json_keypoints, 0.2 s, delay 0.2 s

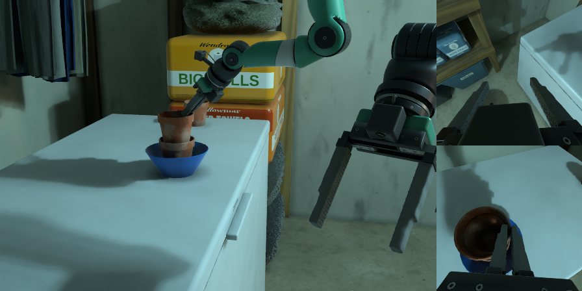R 43 -529 1037, 2 -71 -70, -100 2 -4, 6. L 544 200 1092, 68 0 -73, 0 -100 0, 80. Base. Camera 993 382 1318, -74 -62 -28, -64 77 -1
{"right": {"points": [40.8, -443.1, 1121.2, 56.1, -529.1, 1037.8, 29.6, -528.6, 1036.7]}, "left": {"points": [462.0, 199.8, 1179.7, 543.4, 149.5, 1091.6, 543.7, 249.5, 1091.7]}, "base": [0.0, 0.0, 0.000]}

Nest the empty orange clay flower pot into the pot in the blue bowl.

{"right": {"points": [40.7, -442.9, 1084.0, 53.1, -528.6, 1000.3, 33.1, -528.3, 999.4]}, "left": {"points": [462.1, 199.6, 1179.7, 543.5, 149.4, 1091.6, 543.8, 249.4, 1091.7]}}
